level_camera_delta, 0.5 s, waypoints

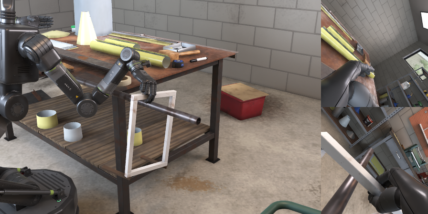R -62 583 1516, -6 94 -33, 76 -17 -63, 0, tips 17 43 123, 24 54 124, 5 47 122, -10 44 56, -22 42 51. L -666 322 2127, 80 -8 -60, -60 -7 -80, 96, tips 15 12 123, 21 -106 124, 4 -106 125, -13 -107 122, -28 -104 102. Camera 1410, 0 38 93, 100 1 0

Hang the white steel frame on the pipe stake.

R497525498501491499501t501533481i495483492m499490494r500500500l501500500 L499500500500500500500
